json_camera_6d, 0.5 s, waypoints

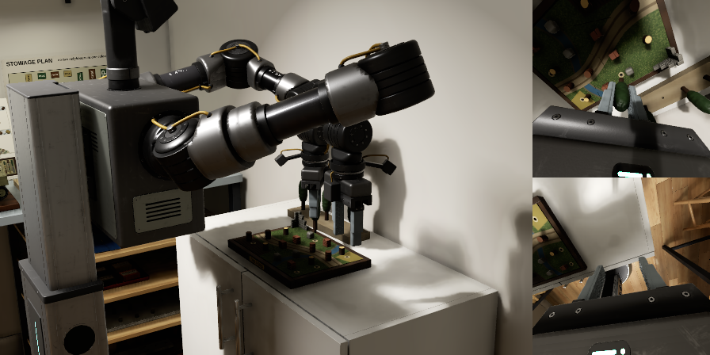R 162 113 1432, 3 96 27, 39 24 -89, 60. L 122 83 1785, 2 96 28, 26 -28 93, 22. Base. Camera 1481, -3 -96 -28
{"right": {"position": [0.162, 0.113, 1.432], "rotation": [0.919, -0.130, 0.372, 0.394, 0.241, -0.887], "gripper": 0.060}, "left": {"position": [0.122, 0.083, 1.785], "rotation": [-0.967, -0.055, 0.250, 0.255, -0.276, 0.926], "gripper": 0.022}, "base": [0.000, 0.000, 0.000]}

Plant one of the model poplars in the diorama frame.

{"right": {"position": [0.161, 0.113, 1.432], "rotation": [0.919, -0.131, 0.372, 0.394, 0.241, -0.887], "gripper": 0.060}, "left": {"position": [0.122, 0.086, 1.786], "rotation": [-0.967, -0.054, 0.251, 0.256, -0.277, 0.926], "gripper": 0.000}, "base": [0.000, 0.000, 0.000]}
